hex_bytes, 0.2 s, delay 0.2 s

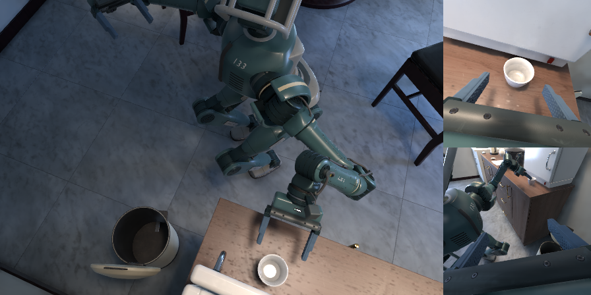R -245 646 659, 60 40 -69, -66 -23 -71, 110. L 148 774 89, -28 57 -77, -94 -1 34, 100. Camera 1707, 0 91 41, 100 0 0

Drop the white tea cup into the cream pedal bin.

8008007FF8008008000007C380A8B6800800800177
